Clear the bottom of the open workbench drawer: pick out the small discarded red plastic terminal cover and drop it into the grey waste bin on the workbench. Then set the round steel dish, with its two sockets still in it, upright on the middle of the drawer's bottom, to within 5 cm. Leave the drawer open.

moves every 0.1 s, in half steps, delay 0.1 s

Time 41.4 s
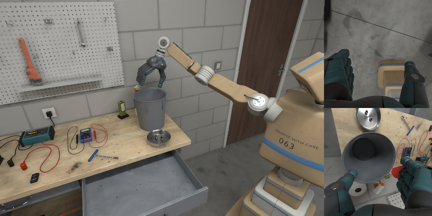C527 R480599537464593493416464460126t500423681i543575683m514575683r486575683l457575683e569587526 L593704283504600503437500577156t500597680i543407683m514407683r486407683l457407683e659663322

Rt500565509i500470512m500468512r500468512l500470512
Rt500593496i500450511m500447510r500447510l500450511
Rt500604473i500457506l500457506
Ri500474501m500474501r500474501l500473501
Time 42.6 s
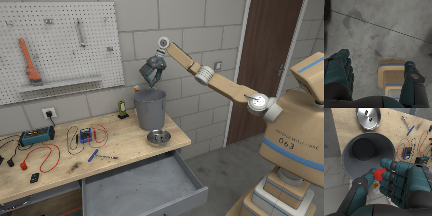C527 R480599537464593493416464460000t500489688i543514655m514514655r486514655l457513655e569587526 L593704283504600503437500577156t500597680i543407683m514407683r486407683l457407683e659663322

Rt500509494i500498494m500498493r500498493l500496491
Rt500509494i500496493m500497494r500497494
Rt500510494m500495492r500495492l500495494
Rt500511494i500495495m500494491r500494491
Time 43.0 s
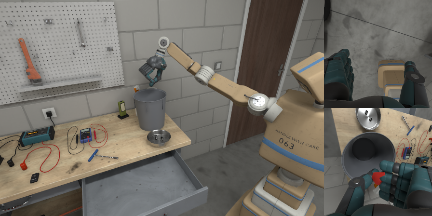C527 R480599537464593493416464460000t500492683i543513649m514513649r486513649l457513649e569587526 L593704283504600503437500577156t500597680i543407683m514407683r486407683l457407683e659663322

Rt500512493m500493490r500493490
Rt500516492m500493490r500493490
Rt500516492m500493490r500493490
Rt500517493m500493490r500493490
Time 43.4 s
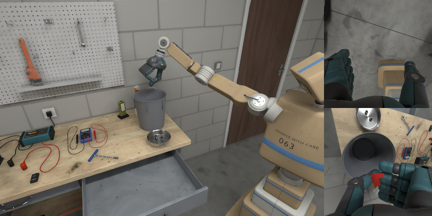C527 R480599537464593493416464460000t500494681i543512646m514512646r486512646l457512646e569587526 L593704283504600503437500577156t500597680i543407683m514407683r486407683l457407683e659663322

Rt500517492m500492491r500492491
Rt500504500i500499502m500499502r500499502l500499502
Rt500490505i500511519m500511519r500511519l500511519
Rt500457510i500540536m500540536r500540536l500540536
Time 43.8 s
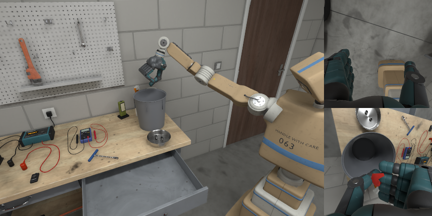C527 R480599537464593493416464460000t500491683i543514652m514514652r486514652l457514652e569587526 L593704283504600503437500577156t500597680i543407683m514407683r486407683l457407683e659663322

Rt500429503i500567534m500567534r500567534l500567534
Rt500426497i500562519m500562519r500562519l500562519
Rt500449493
Rt500470493
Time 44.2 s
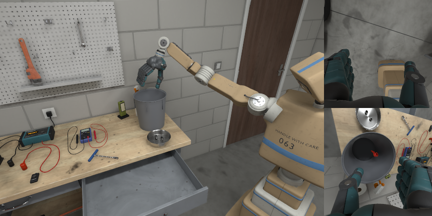C527 R480599537464593493416464460133t500424688i543583686m514583686r486583686l457583686e569587526 L593704283504600503437500577156t500597680i543407683m514407683r486407683l457407683e659663322

Rt500480492i500510498m500510498r500510498l500510498
Ri500507498m500507498r500507498l500507498
hold
hold
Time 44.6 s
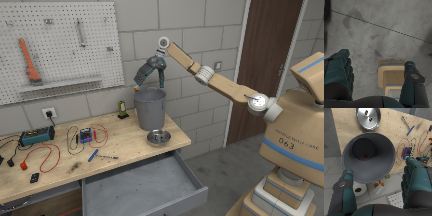C527 R480599537464593493416464460156t500406681i543593684m514593684r486593684l457593684e569587526 L593704283504600503437500577156t500597680i543407683m514407683r486407683l457407683e659663322

R510490478509490501500t500501499i500497500m500497500r500497500l500497500
R513480456515478503500t500508500i500491500m500491500r500491500l500491500
R515476442519472503500t500511500i500488500m500488500r500488500l500488500
R516478441519468503500t500510499i500489499m500489499r500489499l500489499
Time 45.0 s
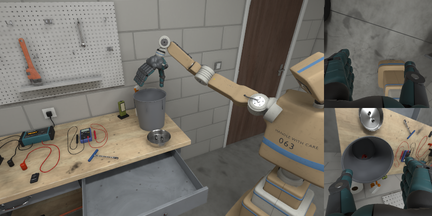C527 R481596530463593497423468446147t500411681i543584684m514584684r486584684l457584684e569587527 L593704283504600502437500577156t500597680i543407683m514407683r486407683l457407683e659663322

R517486439518468502500t500510499i500489499m500489499r500489499l500489499
R516492441518468502500t500510499i500489500m500489500r500489500l500489500
R516498441518468502500t500510499i500488500m500488500r500488500l500488500
R517504439516468501500t500511499i500488500m500488500r500488500l500488500
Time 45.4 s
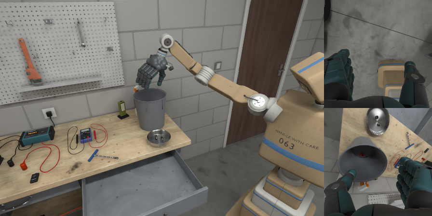C527 R483594516462592502439476424122t500423681i543570684m514570684r486570684l457570684e569588527 L593704283504600502437500577156t500597680i543407683m514407683r486407683l457407683e659663322

R520508441516468501500t500511500i500488500m500488500r500488500l500488500
R522508442516468501500t500512500i500488500m500488500r500488500l500488500
R525510445517468500500t500512500i500488500m500488500r500488500l500488500
R527514446516468498500t500512500i500488500m500488500r500488500l500488500
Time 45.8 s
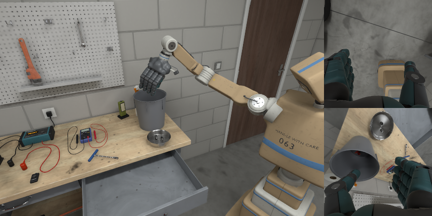C527 R486596503461592506459488409095t500435680i543556684m514556684r486556684l457556684e569588527 L593704283504600502437500577156t500597680i543407683m514407683r486407683l457407683e659663322

R529520447516466498500t500512500i500488500m500488500r500488500l500488500
R531520451517466497500t500512500i500488500m500488500r500488500l500488500
R531524454517468497500t500512500i500488500m500488500r500488500l500488500
R531530454517468497500t500512500i500488500m500488500r500488500l500488500
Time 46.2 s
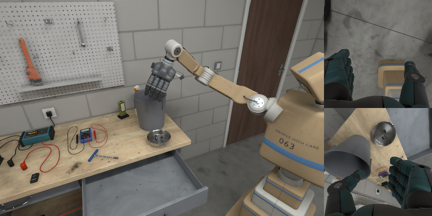C527 R491602490461592509486504401065t500449680i543540684m514540684r486540684l457540684e569589528 L593704283504600502437500577156t500597680i543407683m514407683r486407683l457407683e659663322

R531534458517468497500t500512500i500488500m500488500r500488500l500488500
R530538462518468495500t500512500i500488500m500488500r500488500l500488500
R530544467516468494500t500512500i500495500m500495500r500495500l500495500
R526550469516468494500t500512500i500495500m500495500r500495500l500495500
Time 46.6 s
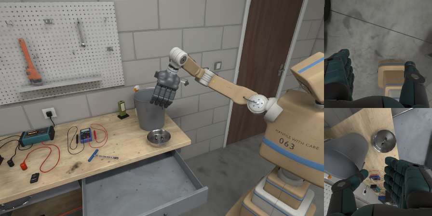C527 R496611482462592512508516402042t500460681i543528684m514528684r486528684l457528684e569591528 L593704283504600502437500577156t500597680i543407683m514407683r486407683l457407683e659663322

R524552475516470494500t500512500
R523556480516470494500t500506498i500495499m500495499r500495499l500495499
R523558484516470494500t500502500i500498500m500498500r500498500l500498500
R523558487514470493500t500502500
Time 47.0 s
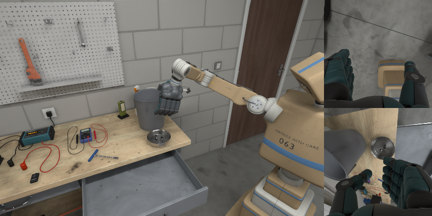C527 R500623476463591516531529409030t500469680i543524683m514524683r486524683l457524683e570592529 L593704283504600503437500577156t500597680i543407683m514407683r486407683l457407683e659663322

R521558490514470493500t500512497i500496499m500496499r500496499l500496499
R520560492514470493500t500501500i500501500m500501500r500501500l500501500
R522560493514470493500t500503500i500499500m500499500r500499500l500499500
R522560496513470495500t500498501i500502500m500502500r500502500l500502500
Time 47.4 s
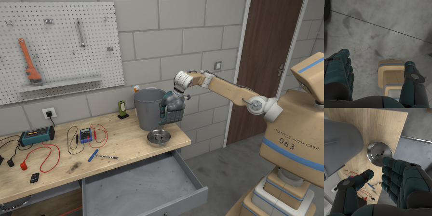C527 R503637473464591519552536423025t500473679i543523683m514523683r486523683l457523683e570595530 L593704283504600503437500577156t500597680i543407683m514407683r486407683l457407683e659663322

R523558498513470495500t500499501i500501500m500501500r500501500l500501500
R523558501513470495500 L504496501
R523558501513470495500
R522558503513470495500
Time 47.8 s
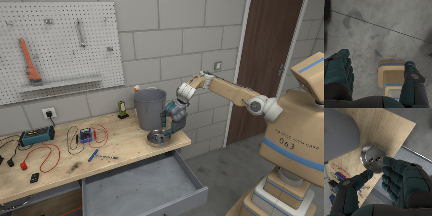C527 R507653472463591521571542444027t500472680i543524683m514524683r486524683l457524683e571597532 L593704283504600503437500577156t500597680i543407683m514407683r486407683l457407683e659663322

R522550503511474495500
R520538506508480496500
R514518507504488498500
hold
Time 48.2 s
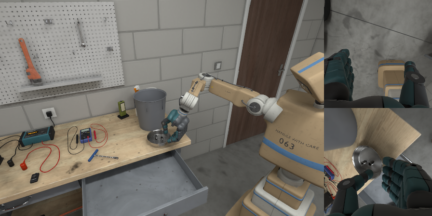C527 R510661472463591521579542456027t500472680i543524683m514524683r486524683l457524683e571599533 L593704283504600503437500577156t500597680i543407683m514407683r486407683l457407683e659663322

hold
hold
hold
hold
hold
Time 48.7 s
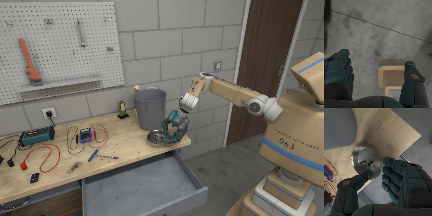C527 R509661472463591520579542455027t500472680i543524683m514524683r486524683l457524683e571598533 L593704283504600503437500577156t500597680i543407683m514407683r486407683l457407683e659663322

R505492511
hold
hold
hold
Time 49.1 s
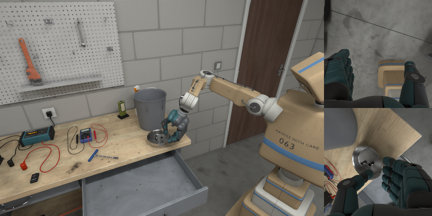C527 R509660472463591520579542455027t500472680i543524683m514524683r486524683l457524683e572596533 L593704283504600503437500577156t500597680i543407683m514407683r486407683l457407683e659663322

R507498507
R508512510
R511526512503498499500
R507536514
R501540513
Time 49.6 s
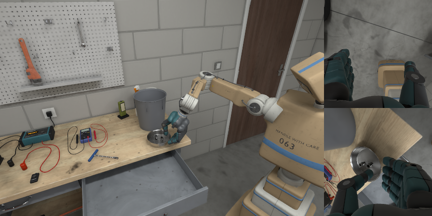C527 R510666473464591521580542456027t500472680i543524683m514524683r486524683l457524683e571602534 L593704283504600503437500577156t500597680i543407683m514407683r486407683l457407683e659663322

R500534510
R500524507
R501510506
hold
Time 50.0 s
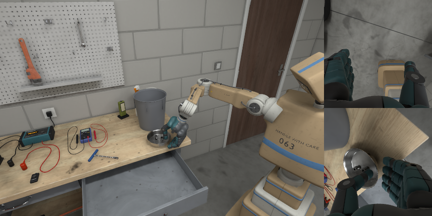C527 R509673474464591521580542456027t500472680i543524683m514524683r486524683l457524683e571612534 L593704283504600503437500577156t500597680i543407683m514407683r486407683l457407683e659663322

hold
R507494504
hold
Rt500505500i500496500m500496500r500496500l500496500
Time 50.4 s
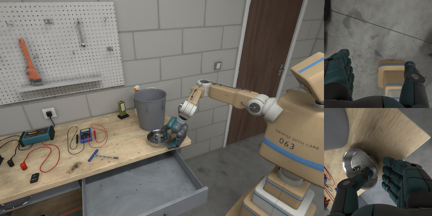C527 R509673474463591521579542456027t500472680i543524683m514524683r486524683l457524683e571611534 L593704283504600503437500577156t500597680i543407683m514407683r486407683l457407683e659663322

R504496505
R504498505t500505500i500496500m500496500r500496500l500496500
Rt500505500i500496500m500496500r500496500l500496500
Rt500505500i500496500m500496500r500496500l500496500
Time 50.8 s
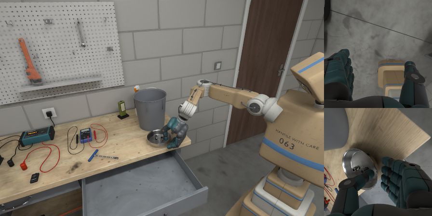C527 R509673474463591521579542456017t500477680i543520683m514520683r486520683l457520683e571612534 L593704283504600503437500577156t500597680i543407683m514407683r486407683l457407683e659663322

Rt500505500i500496500m500496500r500496500l500496500
Rt500505500i500496500m500496500r500496500l500496500
Rt500505500i500496500m500496500r500496500l500496500
Rt500505500i500496500m500496500r500496500l500496500
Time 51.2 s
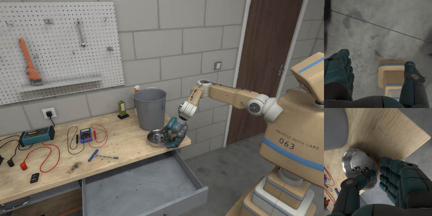C527 R509673474463591521579542456008t500481680i543515683m514515683r486515683l457515683e571612534 L593704283504600503437500577156t500597680i543407683m514407683r486407683l457407683e659663322

Rt500505500i500496500m500496500r500496500l500496500
Rt500499500i500496500m500496500r500496500l500496500
Ri500496500m500496500r500496500l500496500
Rt500501499i500499500m500499500r500499500l500499500
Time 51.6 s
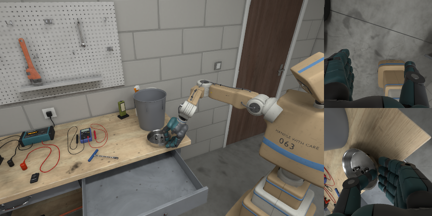C527 R509673474463591521579542456001t500483681i543510683m514510683r486510683l457510683e571612534 L593704283504600503437500577156t500597680i543407683m514407683r486407683l457407683e659663322

Rt500508497i500499499m500499499r500499499l500499499
R505488503501500506500t500518493i500496498m500496498r500496498l500496498
R506478502505500513500t500526487i500492496m500492496r500492496l500492496
R508474503507500514500t500525487i500491496m500490496r500490496l500491496
Ri500490496m500489495r500489495l500490496
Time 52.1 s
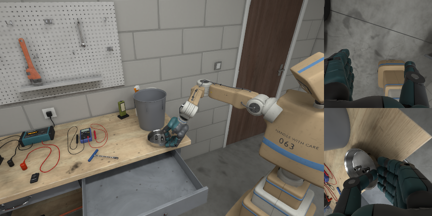C527 R509671474459588523577548457000t500488679i543509682m514509682r486509682l457509682e571611534 L593704283504600503437500577156t500597680i543407683m514407683r486407683l457407683e659663322

R504488505502500504500
hold
hold
R504492505508500510500
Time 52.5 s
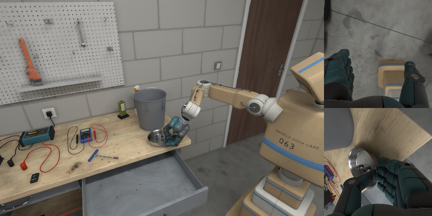C527 R509670474457587524576549458000t500488679i543509682m514509682r486509682l457509682e571612534 L593704283504600503437500577156t500597680i543407683m514407683r486407683l457407683e659663322

R504490505512498518500
R506488502512500522500
R508484503510502521500
R508486503505502513500
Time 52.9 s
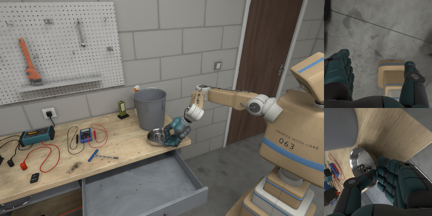C527 R509670474448580529570560462000t500487679i543509682m514509682r486509682l457509682e570625532 L593704283504600503437500577156t500597680i543407683m514407683r486407683l457407683e659663322

hold
hold
hold
R496474492500498500500
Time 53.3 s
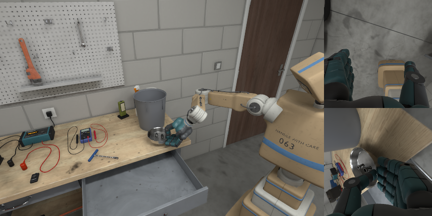C527 R509669474446578531568563462000t500487679i543509682m514509682r486509682l457509682e570626532 L593704283504600503437500577156t500597680i543407683m514407683r486407683l457407683e659663322

R486456481499494497500
R474458468501488498500
R464468457501482503500
R456480447501478503500
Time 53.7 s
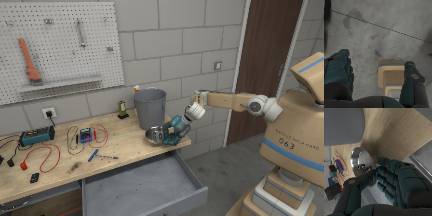C527 R503662467446580526573560467000t500487679i543509682m514509682r486509682l457509682e565632525 L593704283504600502437500577156t500597680i543407683m514407683r486407683l457407683e659663322

R453488441501476503500
R452494432501476506500
R452496424501478506500
R456498415501480506500
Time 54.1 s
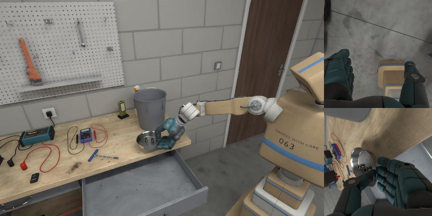C527 R492662454443580517577560478000t500487679i543509682m514509682r486509682l457509682e559648508 L593704283504600502437500577156t500597680i543407683m514407683r486407683l457407683e659663322

R459500407501482506500
R468506401501486506500
R477514402499490504500
R489538413498494506500
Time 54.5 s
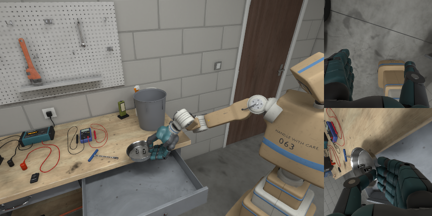C527 R483665431441580510580559488000t500487679i543509682m514509682r486509682l457509682e557660481 L593704283504600502437500577156t500597680i543407683m514407683r486407683l457407683e659663322

R495564429
R500586454
R501594474
R500600493499502504500
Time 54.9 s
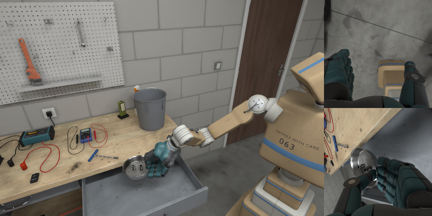C527 R481680420441580509579560489000t500487679i543509682m514509682r486509682l457509682e565672469 L593704283504600502437500577156t500597680i543407683m514407683r486407683l457407683e659663322

R498598503499504502500
R498586506497504493500
R501568506496502485500
R501544506497500483500
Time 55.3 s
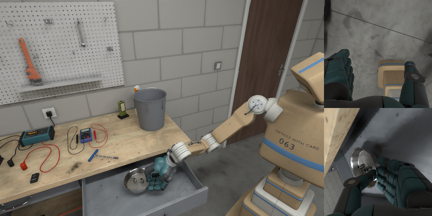C527 R480701420445583510582556486000t500487679i543509682m514509682r486509682l457509682e570677469 L593704283504600502437500577156t500597680i543407683m514407683r486407683l457407683e659663322

R499522504497500486500
R502506501497500493500
hold
hold
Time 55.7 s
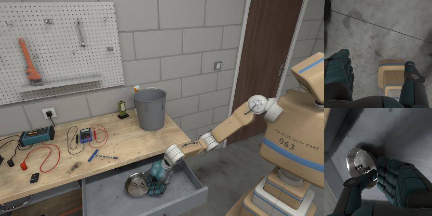C527 R480707421453588509587548485000t500488679i543509682m514509682r486509682l457509682e568675469 L593704283504600503437500577156t500597680i543407683m514407683r486407683l457407683e659663322

hold
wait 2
R501494498
R501494496
hold
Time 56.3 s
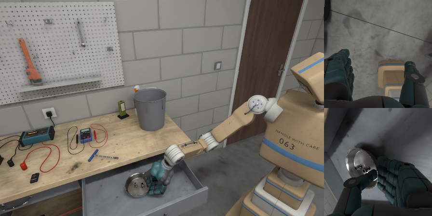C527 R480707420453588509587548485000t500488679i543509682m514509682r486509682l457509682e568675469 L593704283504600503437500577156t500597680i543407683m514407683r486407683l457407683e659663322

R503494499
hold
hold
R503496499
R503498499
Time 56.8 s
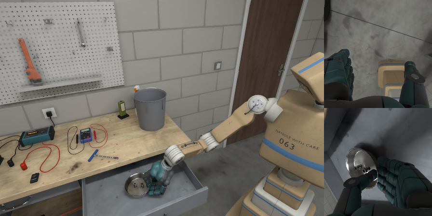C527 R480707420453588508586548485000t500488679i543509682m514509682r486509682l457509682e568675469 L593704283504600503437500577156t500597680i543407683m514407683r486407683l457407683e659663322

R504500501
R504500501
R503502499
R502502501
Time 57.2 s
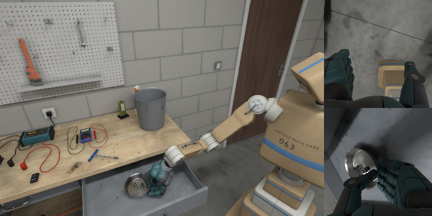C527 R480708420452588508586548485000t500488679i543509682m514509682r486509682l457509682e569676469 L593704283504600503437500577156t500597680i543407683m514407683r486407683l457407683e659663322

R504494501
hold
R502494501
hold
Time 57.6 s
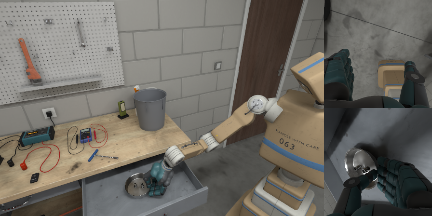C527 R480708420453588508586548485000t500488679i543509682m514509682r486509682l457509682e568676469 L593704283504600503437500577156t500597680i543407683m514407683r486407683l457407683e659663322

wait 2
R503496499t500516492i500493497m500492496r500492496l500493497
Rt500505498i500498499m500498499r500498499l500498499
Rt500499500i500501500m500501500r500501500l500501500
Rt500499500i500502500m500502500r500502500l500501500
R502496501t500499500i500502500m500502500r500502500l500502500
Rt500498500i500502500m500502500r500502500l500502500
Rt500493500i500506500m500507500r500507500l500506500
Rt500487500i500511500m500512500r500512500l500511500
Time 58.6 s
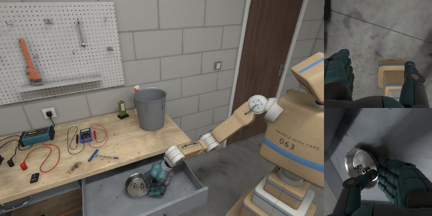C527 R480708420452588509586548485003t500484680i543513683m514513683r486513683l457513683e568676469 L593704283504600503437500577156t500597680i543407683m514407683r486407683l457407683e659663322

Rt500489501i500510501m500510501r500510501l500510501
Rt500493501
hold
hold
R504488501t500499500
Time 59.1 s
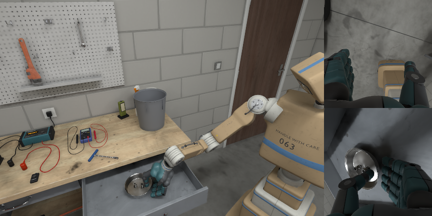C527 R480708420452588509586548485022t500474680i543523684m514523684r486523684l457523684e568676469 L593704283504600503437500577156t500597680i543407683m514407683r486407683l457407683e659663322

R510462500
R516432498t500497500i500503500m500503500r500503500l500503500
R517408497499500502500t500496500i500504500m500504500r500504500l500504500
R514396497499500502500t500497500i500503500m500503500r500503500l500503500
